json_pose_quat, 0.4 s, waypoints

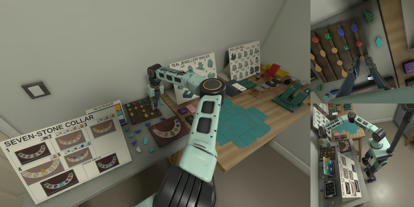R 585 -229 897, 0 0 -100, -10 -99 0, 19. Base. Head -29 43. Camera -7 95 1557, 64 -35 -68, -48 -88 0
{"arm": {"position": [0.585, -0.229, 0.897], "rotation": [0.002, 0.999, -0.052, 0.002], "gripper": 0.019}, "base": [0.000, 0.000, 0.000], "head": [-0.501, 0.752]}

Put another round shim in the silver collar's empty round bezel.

{"arm": {"position": [0.583, -0.229, 0.911], "gripper": 0.018}, "base": [-0.001, 0.000, 0.000]}
